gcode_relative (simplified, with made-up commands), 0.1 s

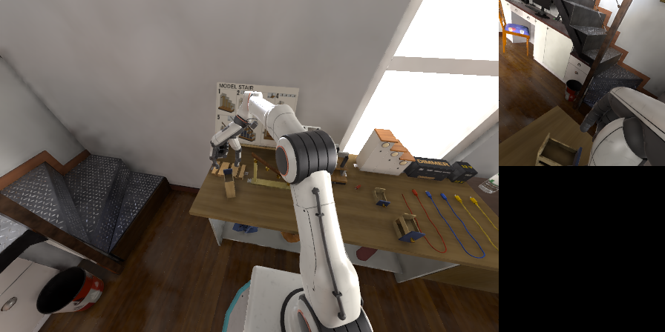R 538 372 174, -24 -8 -97, -32 95 0, 42, tips 22 22 177, 21 110 178, 9 62 105, -14 57 94, -30 55 84. Base. Camera 22 173 718, 69 12 -71, 18 -98 0

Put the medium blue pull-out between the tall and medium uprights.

G91 G1 X-0.9 Y-0.2 Z-0.9 A0.0 B0.0 C0.0 S42.7
